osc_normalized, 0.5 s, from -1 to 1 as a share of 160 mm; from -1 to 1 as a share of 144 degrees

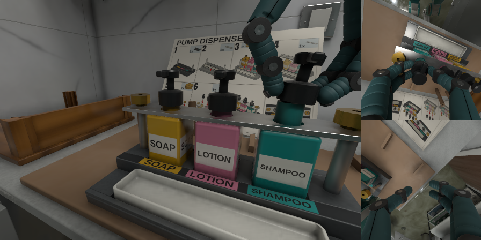R 456 -288 185, 1 0 -100, 41 -91 0, 33, tips 0 -26 145, 12 24 146, -12 24 147. L 370 -97 153, 1 10 -99, 5 99 10, 25, tips 0 21 145, 12 -21 146, -12 -21 146. Base. Head 4 17. Camera 201 5 167, 95 6 -30, 6 -100 0

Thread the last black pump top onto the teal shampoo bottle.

[0.000, 0.000, 0.000, 0.000, 0.000, 0.000, 0.47, 0.000, 0.000, 0.000, 0.000, 0.000, 0.000, 0.000, 0.000, 0.000, 0.002, 0.033, -0.013, -0.016, 0.000, -0.001, 0.85, 0.000, 0.000, 0.000, 0.000, 0.000, 0.000, 0.000, 0.000, 0.000, 0.000, 0.000, 0.000, 0.000, 0.000]
